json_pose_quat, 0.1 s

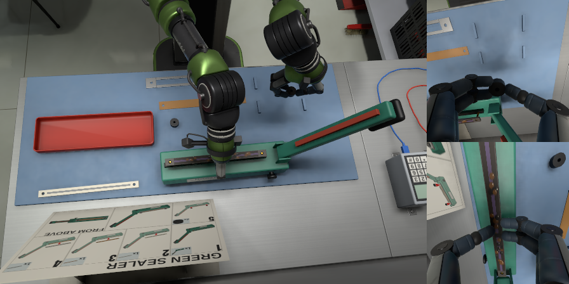R 656 -27 959, 0 0 -100, -100 -2 0, 8, tips 0 -13 129, 12 12 130, -12 12 130. L 514 176 1008, 0 0 -100, 23 97 0, 16, tips 0 18 129, 12 -16 129, -12 -15 130. Base. Camera 876 -108 1756, -31 9 -95, 9 99 6
{"right": {"position": [0.656, -0.027, 0.959], "rotation": [0.000, -0.715, 0.700, 0.000], "gripper": 0.008, "thumb": [0.000, -0.013, 0.129], "index": [0.012, 0.012, 0.130], "middle": [-0.012, 0.012, 0.130]}, "left": {"position": [0.514, 0.176, 1.008], "rotation": [0.000, -0.116, -0.993, 0.001], "gripper": 0.016, "thumb": [0.000, 0.018, 0.129], "index": [0.012, -0.016, 0.129], "middle": [-0.012, -0.015, 0.130]}, "base": [0.000, 0.000, 0.000]}

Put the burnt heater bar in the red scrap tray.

{"right": {"position": [0.645, -0.030, 0.994], "gripper": 0.000, "thumb": [0.000, -0.007, 0.125], "index": [0.012, 0.008, 0.128], "middle": [-0.012, 0.008, 0.128]}, "left": {"position": [0.513, 0.176, 1.008], "gripper": 0.001, "thumb": [0.000, 0.010, 0.126], "index": [0.012, -0.008, 0.126], "middle": [-0.012, -0.009, 0.127]}}
